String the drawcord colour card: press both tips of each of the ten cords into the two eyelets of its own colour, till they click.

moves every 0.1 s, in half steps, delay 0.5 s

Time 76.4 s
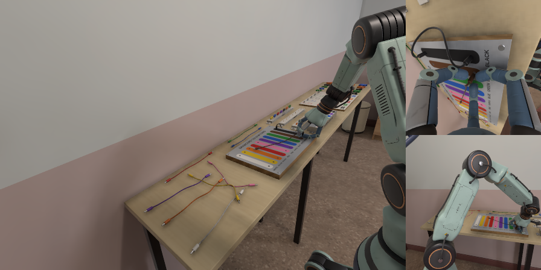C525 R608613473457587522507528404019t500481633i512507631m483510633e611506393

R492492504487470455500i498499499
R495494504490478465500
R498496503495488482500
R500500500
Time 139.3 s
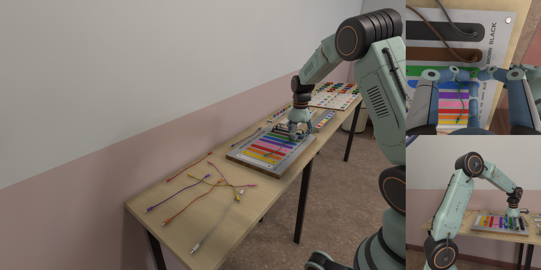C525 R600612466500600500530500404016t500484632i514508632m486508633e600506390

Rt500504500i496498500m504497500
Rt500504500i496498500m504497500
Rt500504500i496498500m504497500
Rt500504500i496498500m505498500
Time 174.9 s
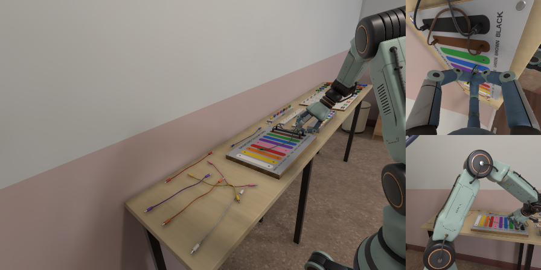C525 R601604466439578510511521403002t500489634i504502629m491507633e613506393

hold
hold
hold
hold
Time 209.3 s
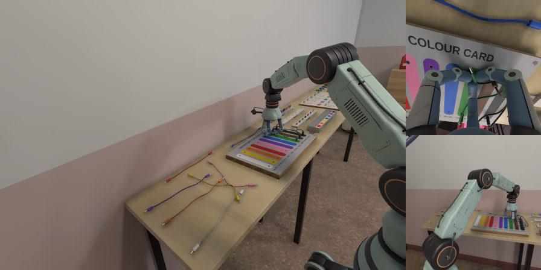C525 R577617489500600500588500548007t500489631i511506632m490504632e592524409

R477408477t500505497m508498495
R452440449500494500500
R430474425500488500500
R419494413500484500500
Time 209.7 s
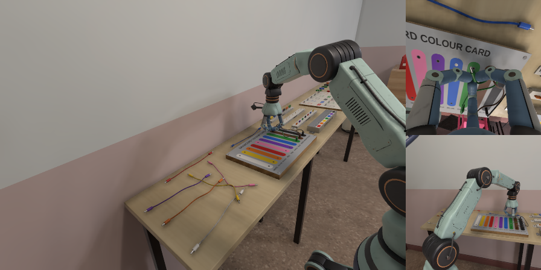C525 R577608489500600500588500548007t500489631i511506632m490503631e593522407

R419506415500482500500
R423532432498482499500
R429558451498484499500
R444572475499486502500
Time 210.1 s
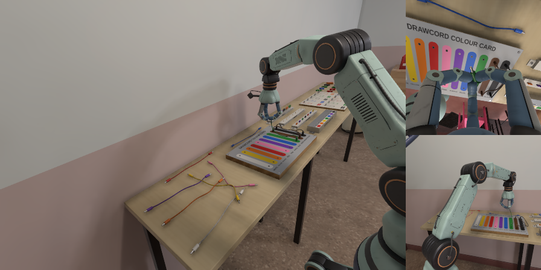C525 R569593481500600500586500551006t500490631i511506632m490503632e592516400

R458574491499488502500
R469564499
R477552499499496502500
R484536499
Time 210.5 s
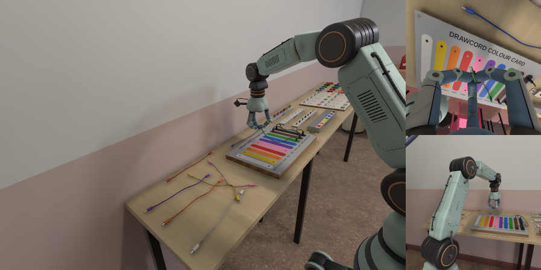C525 R552597465501600500579499561006t500490631i511506632m490503632e587509389

R488524499
R496512499
R498504499
hold
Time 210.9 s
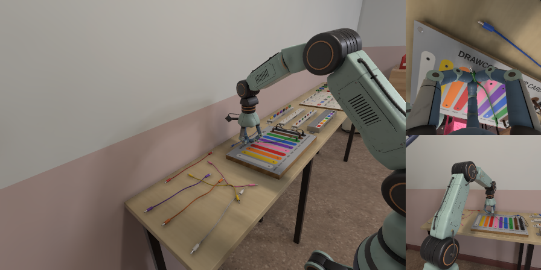C525 R543612463501600500575500567006t500490631i511506632m490503632e581514392

hold
hold
hold
hold
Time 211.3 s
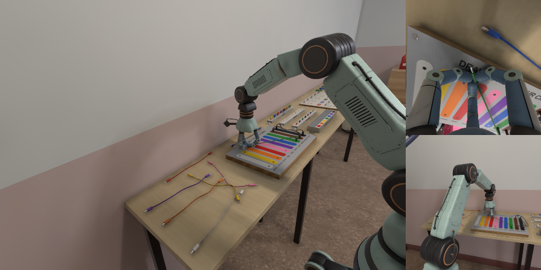C525 R541617463500600500574500567006t500490631i511506632m490503632e580516394

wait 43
Rt500503498i492496496m507498496
Rt500498499i498499498m501502498
Rt500492501i504503500m494506500
Rt500490502i506504501m492507501
Rt500491502i507504501m492506502
Rt500496500i504502500m496503501
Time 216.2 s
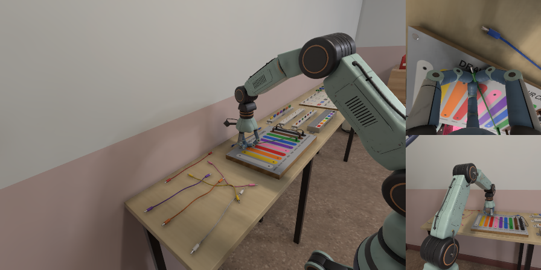C525 R541617463500600500574500567006t500490631i511506632m490503632e580516394

Rt500498500i503501500
hold
R500492500i500500501
R502478501
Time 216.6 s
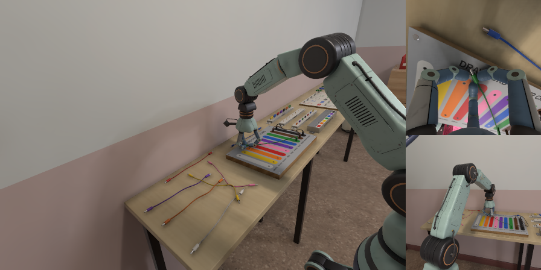C525 R541617463500600500574500567019t500482632i515509632m485509632e580516394

R503470502501486506500i499500500
R504468501502464516500t500501500
R507472500503442524500
R509478501507428529500
R511484502511422531500
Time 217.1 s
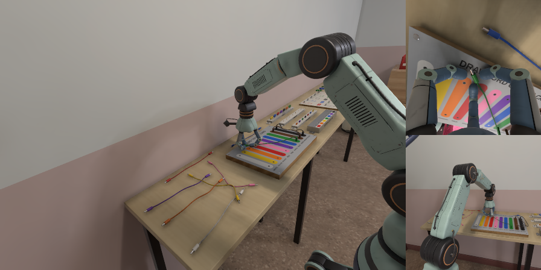C525 R541616463500600500574500567026t500479633i518510633m482510633e580516394

R511488502515422532500
R512490503521422533500
R515490503526424534500
R515492503530428532500
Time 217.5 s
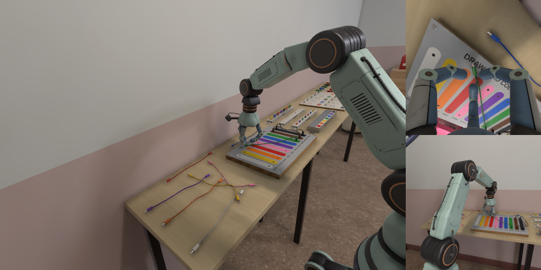C525 R542609463490599500555506583025t500479633i518510633m482511633e584512391

R518496502532434531500
R515498503525452524500
R508498503512476510500
hold
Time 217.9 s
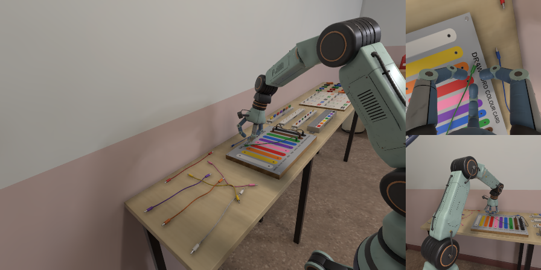C525 R543606463466594499498500600025t500480633i518510633m482511633e589509390

hold
R500500500500500500500
hold
hold
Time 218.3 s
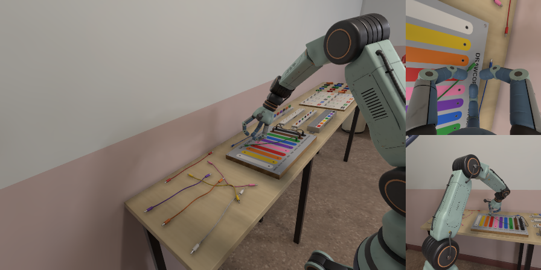C525 R546605464448585499457475587025t500480633i518510633m482511633e594508390

R489512498500498500500t500502499i497498498m503498498
R478526497500496500500t500508496i489493493m511493493
R471536497500494500500t500503498i495497497m505497497
R472542498500494500500t500509495i488493493m511493493
R484536499t500497502i504503504m496503504
R494524498t500497503
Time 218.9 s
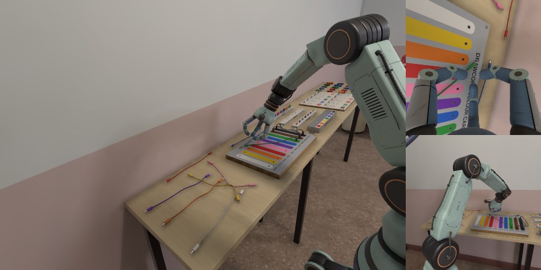C525 R546605464447585498454473585025t500480633i518510633m482511633e594508391

R500512500500500500500t500495504m493504505
Ri504502502
hold
Rt500498501m497501502
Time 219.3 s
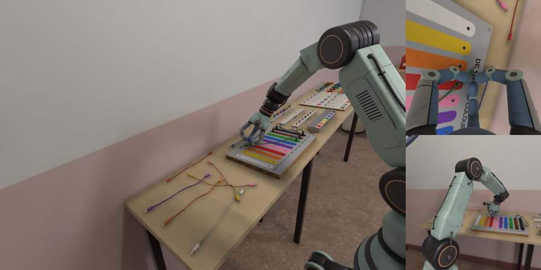C525 R541613463447585496451473583004t500488628i508504627m492505627e590512395

Rt500505501i496498501m502498502
Ri496498500m503498501
Ri496497500m504497500
Rt500505500i495497500m504497500
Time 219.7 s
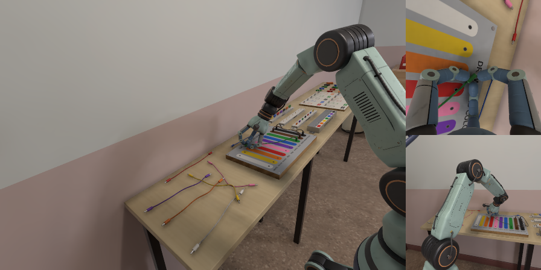C525 R540615463447585496451473583017t500484632i515509632m487508631e590513396

Rt500505500m504497500
Rt500499500i495497500m500499500
Rt500502498i498499499m502497498
Rt500504496i497498497m505495495
hold
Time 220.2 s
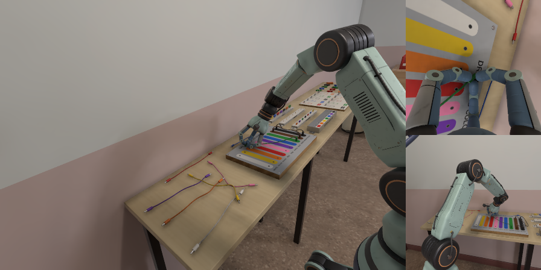C525 R540615464447585496451473583009t500488633i511506633m489507633e590513396

Rt500505496m506495495
Ri499500500
Rt500505497i500500501m505494495
Ri501500502
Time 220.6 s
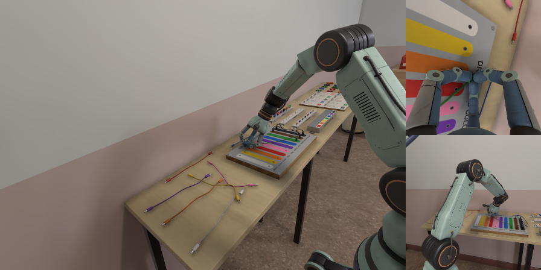C525 R540615463447585496451473583005t500489633i508504632m490507634e590513396

hold
hold
hold
R509490501
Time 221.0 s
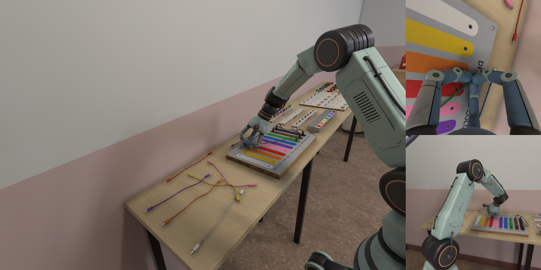C525 R540615463447585496451473583004t500489633i506503630m491507633e590513396

R522478503t500507495i497499500m507491493
R537460505499502494500i498499500
R548446510499502487500i499500501m506492494
R556438532500502478500t500506495i501500501
R557434555500502471500t500507495i500499501m507491493
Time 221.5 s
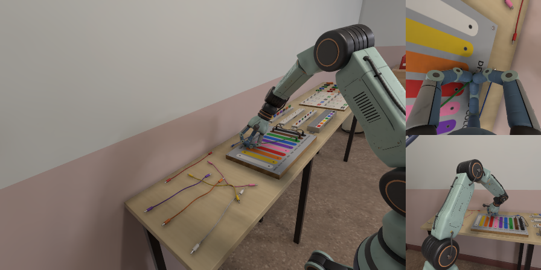C525 R540615463447585496451473583004t500489633i507504630m491507633e590513396

R554436571499504466500t500508494i498498499m508491492
R550440581501506462500i497498498m509490491
R550444584502506461500m509491491
R555446584501506458500i498499500
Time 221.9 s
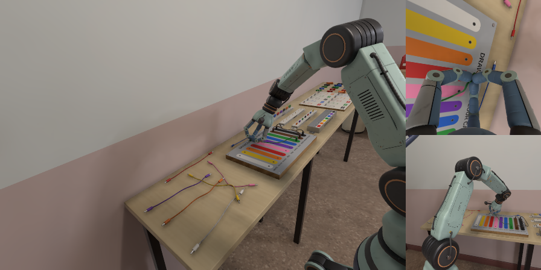C525 R548607465451587496450476583004t500489633i506504631m490507633e593510393

R562452580503506456500
R572460572504506454500
R583470562505508456500
R592480553504508457500t500509493i499500501
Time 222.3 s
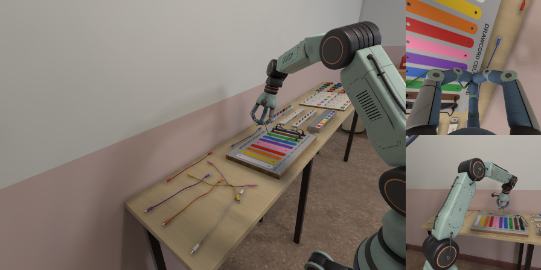C525 R561593479473596497448488585004t500489633i506503631m490506633e594513397

R598488543504506457500
R599500535504504457500
R586512523505504460500
R559528513506504461500
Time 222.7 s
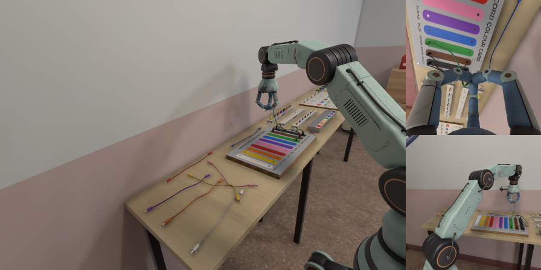C525 R576582495505600499451504587003t500489633i506503630m490506633e593527412

R498544489505504463500
R437558468504502469500
R408562461503500478500
R407562460503500485500t500506495i501500502m507493493
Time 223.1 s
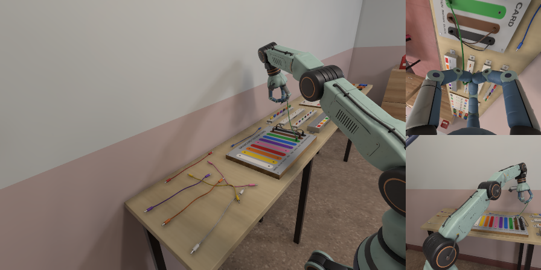C525 R598579505536593501459515590003t500489633i506503630m490506633e594542422

R418558460
R427556461
R447550467t500507495i500500501m508493493
R463548473
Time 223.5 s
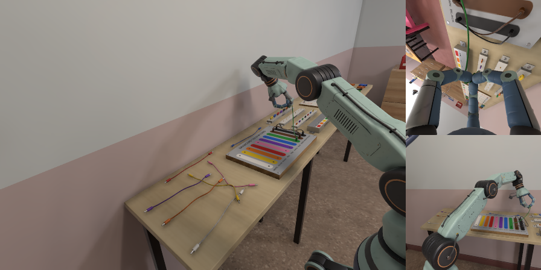C525 R600587503558581502467521592003t500489633i506503630m490506633e588539419

R476536479
R486524486
R493512493
hold
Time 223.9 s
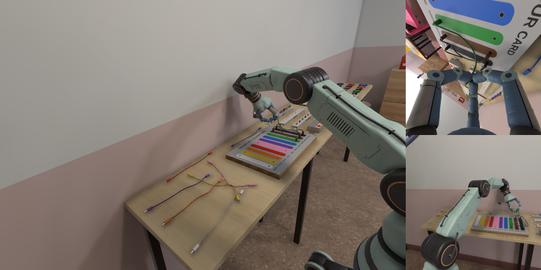C525 R582600495564577503469522592005t500489633i507504632m490506633e577540414

R500500500
hold
hold
R503510502494500506500
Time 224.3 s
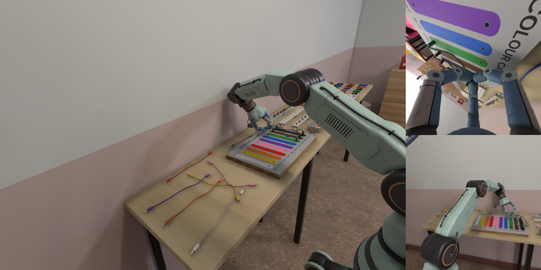C525 R576608490564577503469522592005t500489633i508504632m490506633e574540413

R507520504489500509500
R505520503
R502512501
R500504500499500502500
hold
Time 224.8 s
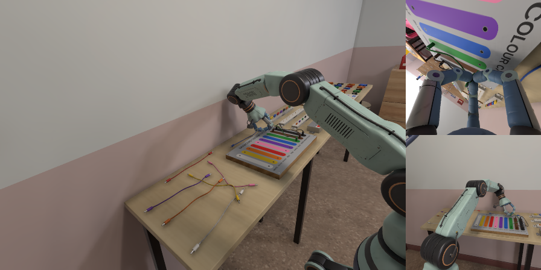C525 R575609490563578503469523592005t500489633i507504632m490506633e574540413

Rt500508494i499499499m509493491
R500502500i498498499m510492491
Ri497498499
hold
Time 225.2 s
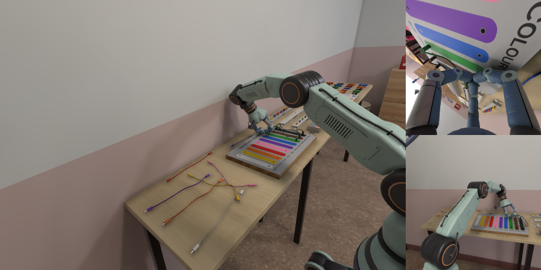C525 R576612491560580499468525591005t500489633i507504632m490506633e575543415

Ri498498500
Rm510492490
hold
hold
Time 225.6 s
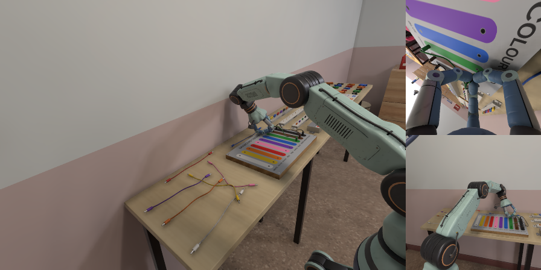C525 R576612491560580499467526591004t500489633i507504631m490506633e575543415

R500498500
R500496500
R502496497493500503500i499500500m509492491
R504498493487500506500t500506496i500501501m508493493
R505502496
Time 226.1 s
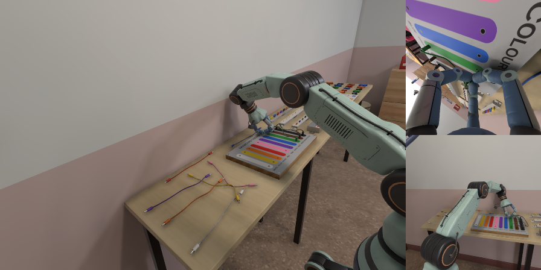C525 R576612491560580499467526591004t500489633i507503631m490506633e575543415

R501506498
R498506499t500507495
R500506500
hold
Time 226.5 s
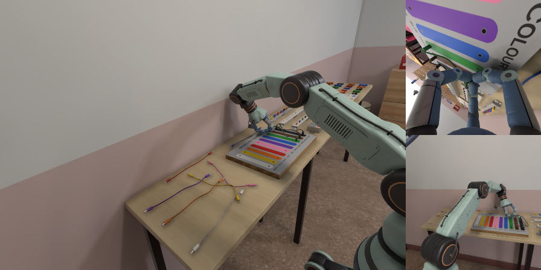C525 R576612490559581497467527590004t500489633i507503631m490506633e576543415

hold
Rt500508494i499499500m509493491
R500502500i498498500m510492491
Ri499498500
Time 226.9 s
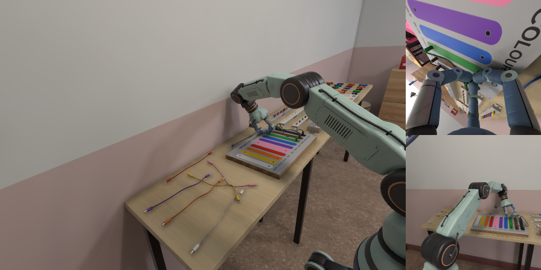C525 R577612489558582494467530589004t500489633i507504631m490506633e576544416

Rt500507495i499499500m508493492
Ri498498500m509493491
R497502501499500502500t499508494i497498499m510492490
R494502501
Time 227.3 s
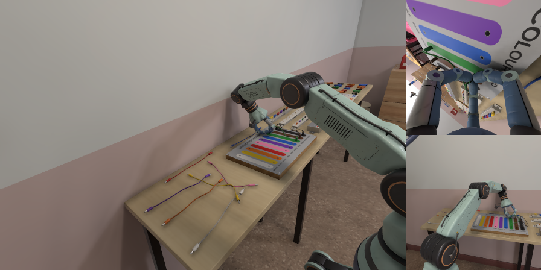C525 R577613490558582494467530589005t500489633i507504632m490506633e576544416

R493500500
R493500500i498498499
R493502500
R496502499501500503500
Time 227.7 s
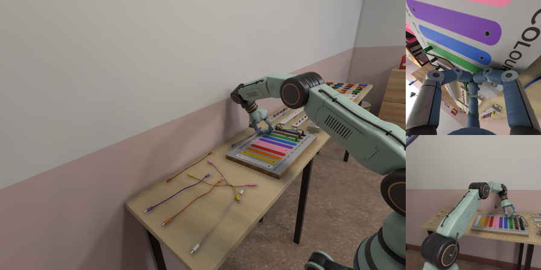C525 R577613490557582494467530589005t500489633i507504632m490506633e576544416

R496502499501500506500i500500501
R497504501502500508500
R499504502501500510500
R501504503499500509500i496498496m510492491
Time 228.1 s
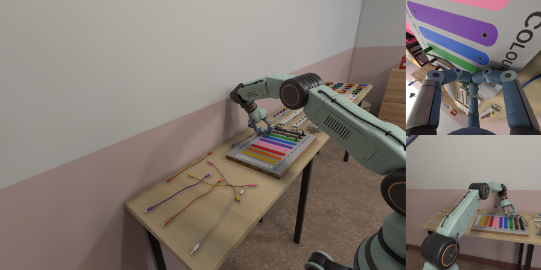C525 R576612490557582494467530589004t500489633i506503631m490506633e576545416

R501504503500500507500
R502504501500500507500
R501504498500500507500
R499502497501500506500t500506496i499500500m508492493
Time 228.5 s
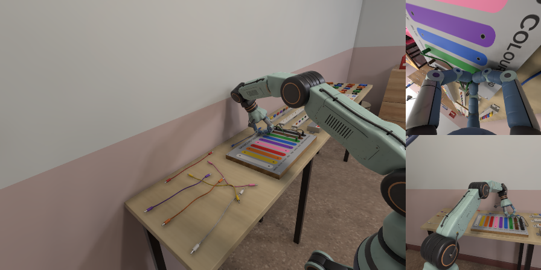C525 R575613490553584494465528590004t500489633i506503632m490507632e576543416

R498502499501500506500
R499502502501500506500t500507496i498499499m509492493
Rt500508495i497498498m510492492
R500504500499500502500
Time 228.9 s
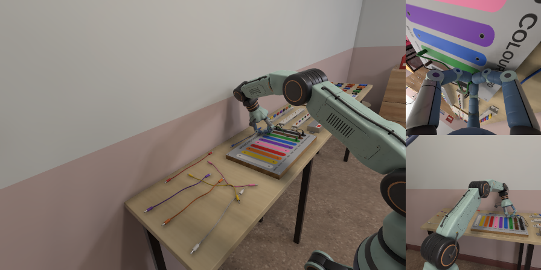C525 R575613490549587494464526589003t500489633i505503630m490507632e578541415

hold
hold
R500500500
hold
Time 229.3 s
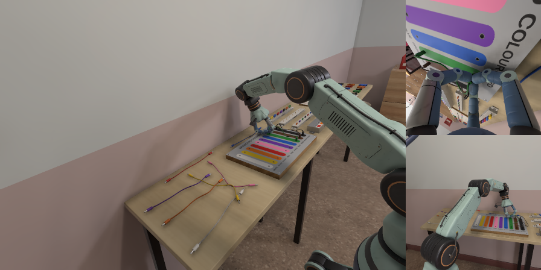C525 R575613490546589495463524590003t500489633i505503631m490507633e579539415

hold
hold
Rt500506496i498498499m508493494
Rt500502499i499499500m503498498
Rt500499500i501501500m499501500
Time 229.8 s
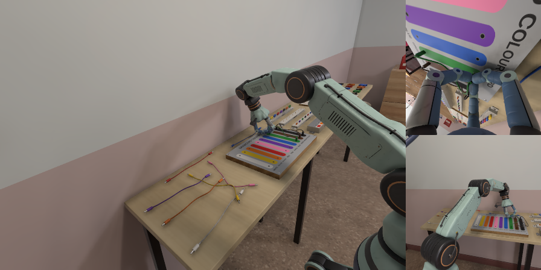C525 R575613490545589494463525590003t500489633i505503631m490507633e579539415

Rt500497500i503502500m497502500
Rt500494500i505503500m495502500
Rt500492500i509505501m493503500
Rt500495500m497501500
Rm499500500
R500500500502504501500i504502502
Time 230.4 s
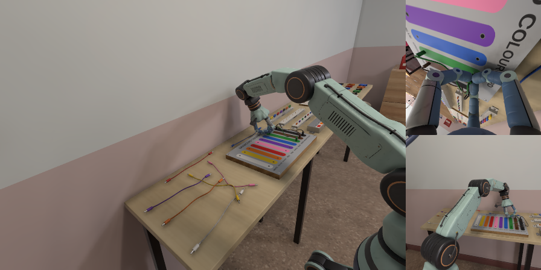C525 R575613490545589494463524590005t500489633i506503631m489508633e579539415

R502500501507520512500i504502502
R504500501512536522500
R507496500513544528500
R506494499515546529500i500501500
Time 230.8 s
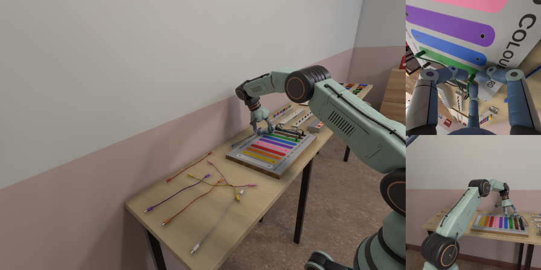C525 R575613490545589494463524590019t500481633i513507631m484510633e579539415

R506494499515544529500i499500500
R507494500515546529500
R507494500515546529500
R506494499514542526500
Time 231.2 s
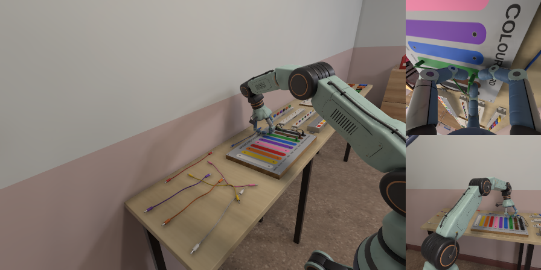C525 R575614490534594493478515596021t500481633i517509633m484510633e582537414

R504496498508526517500
hold
hold
hold
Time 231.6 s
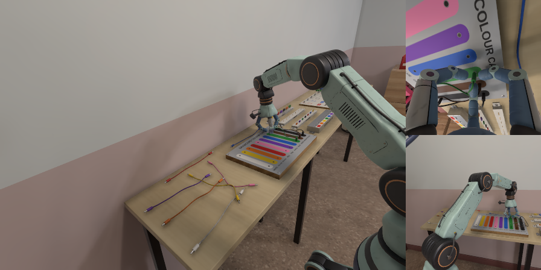C525 R576612490508600497515502599021t500481633i516509633m484510633e590526410

hold
R499500502t500505500i496497500m504497500
R498500503
Rt500505500i495497500m504497500
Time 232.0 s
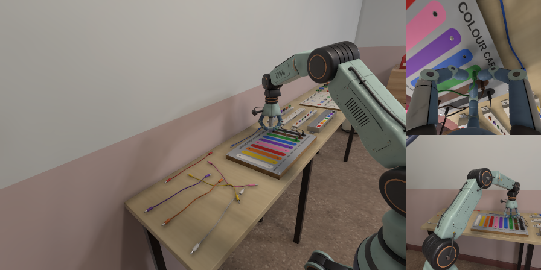C525 R576612490500600500526500597021t500481633i516509633m484510633e592523408

Rt500505500i495498500m505497500
Rt500504500i495498500
Rt500505500i495497500m505498500
R498504499t500501499i499499499m501499499
R498508499t500508494i489493491m511494491
R500510500t500515488i480488481m520488481
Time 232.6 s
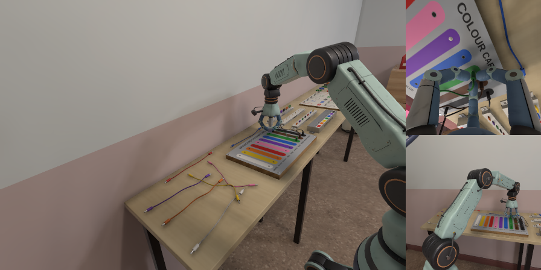C525 R576612490500600500526500597012t500486633i512507633m488507633e592524409

R500510500t500519484i475486474m525486475
R500512500t500519485i476486475
R500514500500500500500
R500516500m524486476
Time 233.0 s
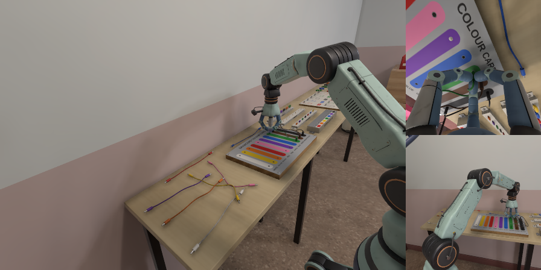C525 R576612490500600500526500597005t500490633i509505634m490505634e592524408

R500518500
R500518500
R500516500
hold
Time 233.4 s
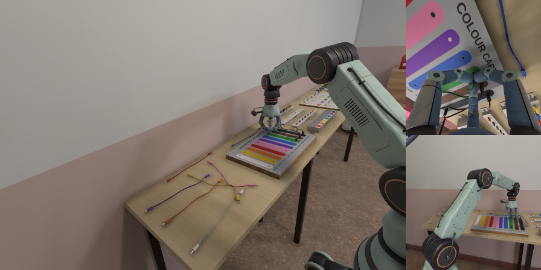C525 R576613490500600500526500597003t500491632i509505632m491505632e592524409

hold
R500510500t500516487i478487479m522487479
R500504500t500506494i489494490m511494490
R500500500t500493500i504502498m497502498
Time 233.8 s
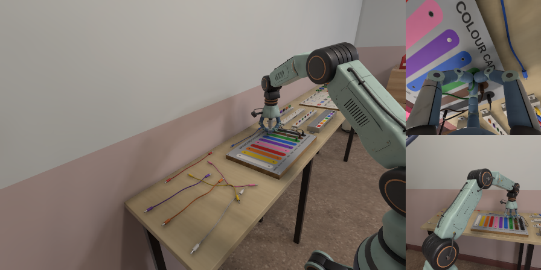C525 R576614490500600500526500597003t500491632i509505632m491505632e592524409

R500498500t500489501i509505501m491505501
R500492500t500488503i511506502m490506502
R500486500t500493501i508505502m492505502
R499478502t500498500i503502501m497502501
R496468499
